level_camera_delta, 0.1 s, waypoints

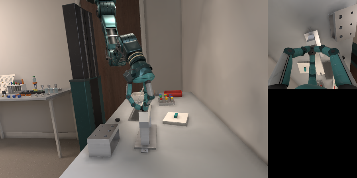R 19 161 525, 0 100 0, -55 0 84, 16, tips 0 -16 150, 12 7 150, -17 10 152. Base. Camera 317, -1 18 98, 100 7 0

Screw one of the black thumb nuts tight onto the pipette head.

R502498501500502500484t500507497i491495495m512493495 B500500501
